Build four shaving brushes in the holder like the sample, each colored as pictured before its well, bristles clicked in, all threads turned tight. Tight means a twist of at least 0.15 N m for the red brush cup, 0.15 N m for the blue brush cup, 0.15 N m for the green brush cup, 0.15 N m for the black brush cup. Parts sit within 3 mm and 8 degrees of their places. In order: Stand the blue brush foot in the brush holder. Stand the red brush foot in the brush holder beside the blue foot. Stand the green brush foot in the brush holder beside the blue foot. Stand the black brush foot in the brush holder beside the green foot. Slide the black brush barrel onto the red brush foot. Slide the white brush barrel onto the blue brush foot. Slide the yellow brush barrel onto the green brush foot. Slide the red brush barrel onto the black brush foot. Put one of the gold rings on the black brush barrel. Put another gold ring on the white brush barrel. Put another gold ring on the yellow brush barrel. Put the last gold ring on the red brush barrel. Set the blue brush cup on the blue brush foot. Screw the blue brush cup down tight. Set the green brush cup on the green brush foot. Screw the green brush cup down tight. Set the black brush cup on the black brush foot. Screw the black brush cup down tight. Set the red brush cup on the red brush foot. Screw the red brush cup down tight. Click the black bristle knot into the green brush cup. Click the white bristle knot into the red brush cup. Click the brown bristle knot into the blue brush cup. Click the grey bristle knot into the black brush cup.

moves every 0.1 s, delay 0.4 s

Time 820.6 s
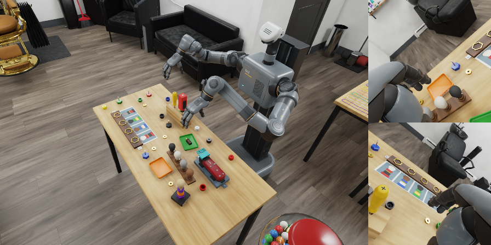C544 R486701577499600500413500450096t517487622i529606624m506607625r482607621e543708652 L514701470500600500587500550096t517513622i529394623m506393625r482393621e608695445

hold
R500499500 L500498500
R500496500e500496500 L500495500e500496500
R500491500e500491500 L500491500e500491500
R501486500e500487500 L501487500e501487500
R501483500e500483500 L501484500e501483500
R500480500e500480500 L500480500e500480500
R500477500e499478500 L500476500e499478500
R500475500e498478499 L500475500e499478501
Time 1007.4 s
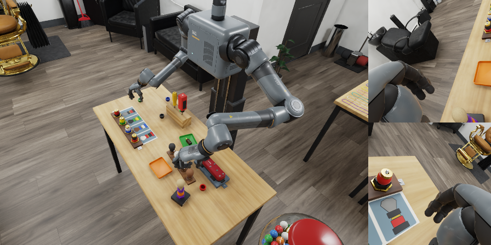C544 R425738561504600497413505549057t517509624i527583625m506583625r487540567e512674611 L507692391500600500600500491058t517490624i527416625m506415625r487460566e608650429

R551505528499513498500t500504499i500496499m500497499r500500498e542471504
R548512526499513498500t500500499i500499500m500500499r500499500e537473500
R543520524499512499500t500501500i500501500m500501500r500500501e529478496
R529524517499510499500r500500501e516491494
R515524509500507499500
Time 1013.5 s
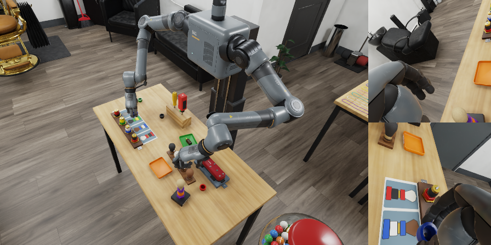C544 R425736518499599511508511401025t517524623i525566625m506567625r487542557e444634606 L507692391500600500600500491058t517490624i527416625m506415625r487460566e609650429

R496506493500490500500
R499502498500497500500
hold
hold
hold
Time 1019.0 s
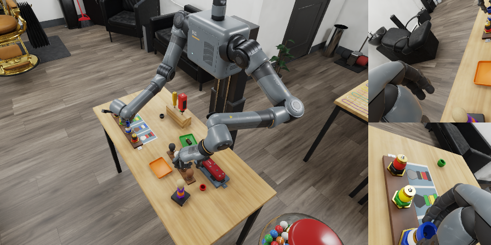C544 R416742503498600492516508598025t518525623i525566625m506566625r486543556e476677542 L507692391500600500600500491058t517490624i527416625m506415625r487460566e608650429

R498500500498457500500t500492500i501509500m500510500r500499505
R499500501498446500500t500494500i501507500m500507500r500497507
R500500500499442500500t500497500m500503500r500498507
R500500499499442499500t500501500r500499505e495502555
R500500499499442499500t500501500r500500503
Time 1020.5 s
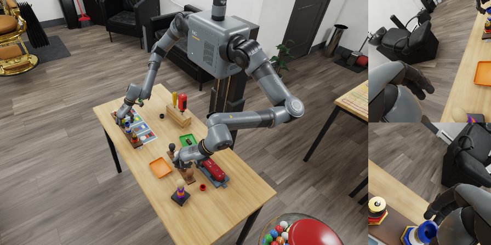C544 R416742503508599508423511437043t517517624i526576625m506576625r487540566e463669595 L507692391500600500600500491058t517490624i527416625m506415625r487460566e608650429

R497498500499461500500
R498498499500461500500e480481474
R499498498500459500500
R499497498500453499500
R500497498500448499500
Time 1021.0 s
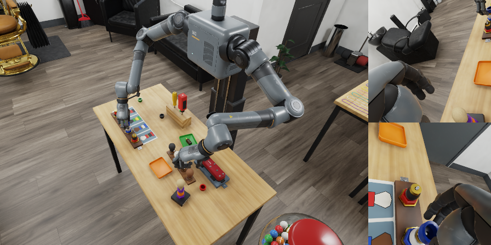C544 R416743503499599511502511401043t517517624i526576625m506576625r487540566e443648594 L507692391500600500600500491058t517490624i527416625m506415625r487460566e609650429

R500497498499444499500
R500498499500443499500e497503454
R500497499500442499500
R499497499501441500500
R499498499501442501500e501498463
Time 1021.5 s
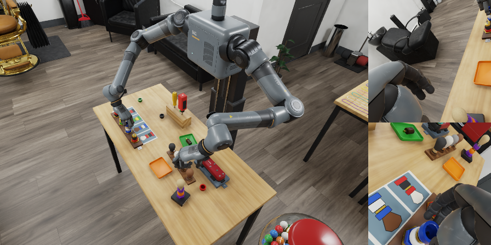C544 R416743504490599506578512438043t517517624i526576625m506576625r487540566e438645580 L507692391500600500600500491058t517490624i527416625m506415625r487460566e609650429

R499498499500442501500
R498498499500442500500
R498498499501444500500e500493485
R498498498501464501500
R499498499501486501500
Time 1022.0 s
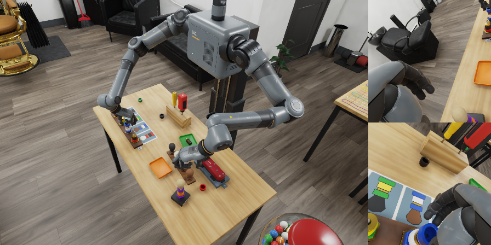C544 R416742504490599495591511540043t517517624i526576625m506576625r487540566e437646559 L507692391500600500600500491058t517490624i527416625m506415625r487460566e608650429

R500499499
hold
hold
hold
hold
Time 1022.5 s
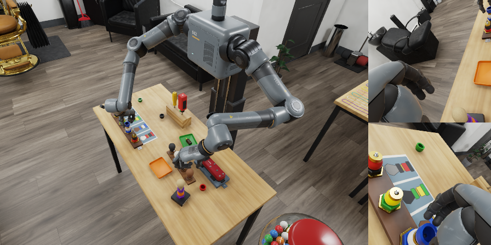C544 R415742504495599491547511588043t517517624i526576625m506576625r487540566e437644553 L507692391500600500600500491058t517490624i527416625m506415625r487460566e608650429

R500499499
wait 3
R500500501500501500500t500505500i499494500m500495500
R500500501500502500500
Rt500505500i499494500m500494500
R500500500t500504500i499494500m500494500
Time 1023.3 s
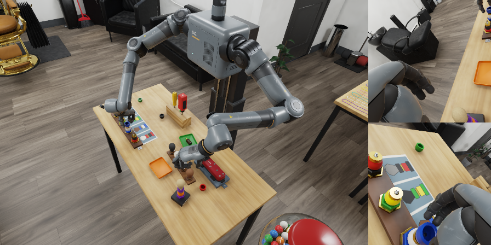C544 R415742503494599491548511587043t517517624i526576625m506576625r487540566e437644552 L507692391500600500600500491058t517490624i527416625m506415625r487460566e608650429

R500500500500501500500t500504500i499494500m500494500
Rt500504500i499494500m500494500
Rt500501499i500498499m500499499
R500500500499501500500t502521495i499490497m500491496r500500499
Rt504540484i499481493m500483491r500500497
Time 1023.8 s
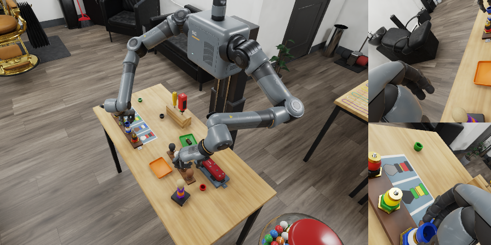C544 R415742503494599491549511586031t517522624i526569625m506569625r487540566e437644552 L507692391500600500600500491058t517490624i527416625m506415625r487460566e608650429

R500500500500504500500t507550474i498474489m500476488
R501501500500521500500m500476488r500500497
R501502499500539500500t508548474i498472488m500474487r500500497
R501502499500550500500
R501502499500554499500r500500497e499503517
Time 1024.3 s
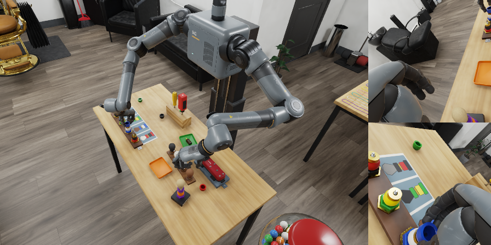C544 R415742503494599491551511585024t516525623i525565625m506566624r487541565e437644553 L507692391500600500600500491058t517490624i527416625m506415625r487460566e608650429

R500502499499555499500
R500502498500555500500r500500497
R500502499500556500500e499500539
R499502499499555500500
R499502499499556500500r500501499
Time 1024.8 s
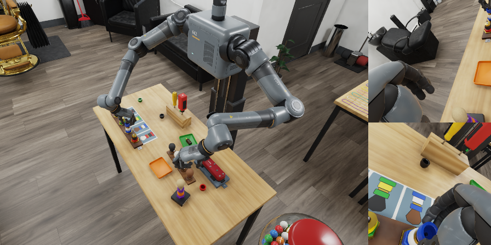C544 R416742503490599497594511532023t516526623i525565625m506566624r487541561e438646557 L507692391500600500600500491058t517490624i527416625m506415625r487460566e608650429

R498502499500555500500e503493540
R498502499500550500500
R498502500500545500500r500501499
R499502501500541500500
R499502501499538500500e512507523
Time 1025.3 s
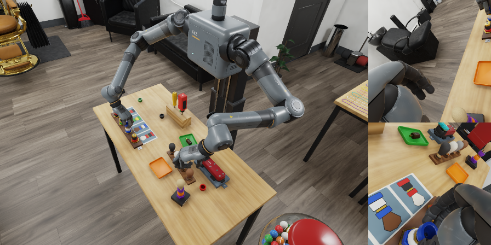C544 R416742503492599508570511429023t516526623i525565625m506566624r487541558e437646577 L507692391500600500600500491058t517490624i527416625m506415625r487460566e608650429

R500502500499538500500e524527524
R500502500500541500500e537543523
R499502501501545501500
R498502501501550501500
R498502501500554501500
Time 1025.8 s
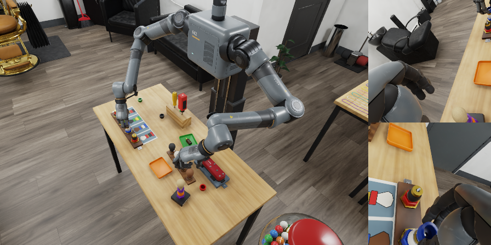C544 R415742502500599511505511401023t516526623i525565625m506566624r486542557e440644591 L507692391500600500600500491058t517490624i527416625m506415625r487460566e609650429

R499502502501555501500
R499502503501556500500
R499502502501556500500e528528466
R500502502501556500500
R500502502502556500500
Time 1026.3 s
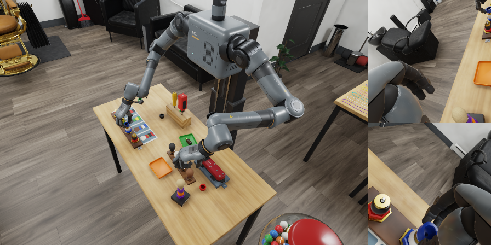C544 R415742502509599506421510440023t516526623i525565625m506566624r486542557e461667597 L507692391500600500600500491058t517490624i527416625m506415625r487460566e608650429

R501502502502555500500t510548474r500501500
R502502502501555500500e508505451
R502502501501556499500e494497456
R501502501501556499500e491493456
R501501501501556499500
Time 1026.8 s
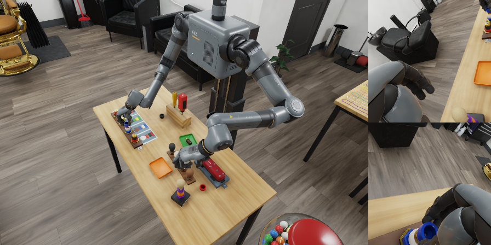C544 R414742503510599496405511528023t516526623i525565625m506566624r486542557e476681578 L507692391500600500600500491058t517490624i527416625m506415625r487460566e608650429

R502501500501556499500
R503502500501547499500
R503502499501525500500
R501501500500508500500m500476488
hold
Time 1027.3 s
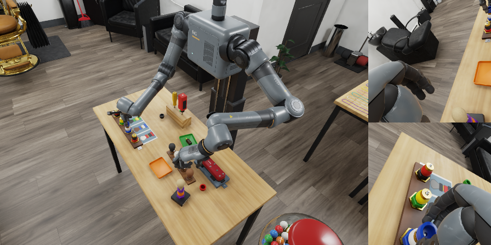C544 R415742504502599489475511596023t518526623i525565625m506565624r486543557e476680554 L507692391500600500600500491058t517490624i527416625m506415625r487460566e609650429

hold
hold
R500500499500499500500t503532488i499482494m500485494
R500499499500498500500t500506499i500497499m500497499
R500499500500497500500t500499500i500501500m500501500
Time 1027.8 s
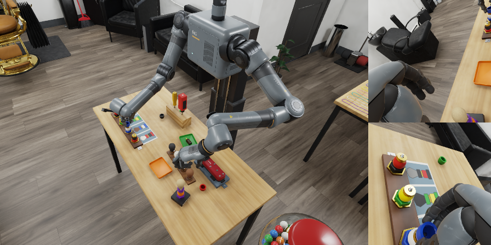C544 R416742504498599490518511598023t518526623i525565625m506565624r486543557e476677545 L507692391500600500600500491058t517490624i527416625m506415625r487460566e608650429

Rt500499500i500501500m500501500
Rt500499500i500502500m500501500
R499500500500496500500t500499500i500502500m500502500
R499500500500479500500t500494500i501507500m500508500r500499503e499505517
R498500500500460500500t499492499i501508500m500511500r500498506
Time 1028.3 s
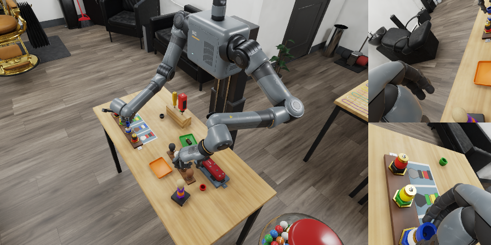C544 R416742503498599490515510598026t518524624i525567625m506567625r486543557e476678545 L507692391500600500600500491058t517490624i527416625m506415625r487460566e608650429

R499500500499449500500t499495500m500507500r500497507
R499500500499445500500t499499500m500502500r500498506
R500500499500445500500m500499500r500499504e494502550
R500500498500446500500
R500500498499446500500
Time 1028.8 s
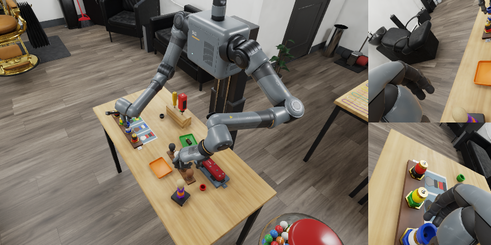C544 R415742503502599490475510596042t518517624i526575625m506576625r487541561e476680552 L507692391500600500600500491058t517490624i527416625m506415625r487460566e609650429

R500500499499445500500r500500501e485486549
R500500499499445500500
R499499499499446500500
R499499499499447500500e475471533
R500499498498446499500
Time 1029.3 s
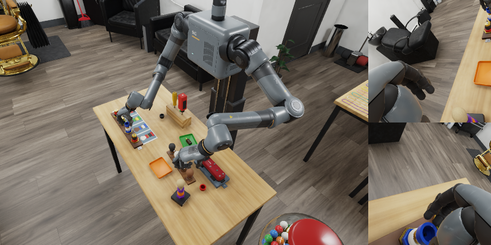C544 R415742503509599496408510538043t517517624i526577625m506576625r487540566e473680577 L507692391500600500600500491058t517490624i527416625m506415625r487460566e608650429

R500499498498446499500
R499499499499447500500
R498498499499451500500
R498497500499456499500
R498498500499460499500
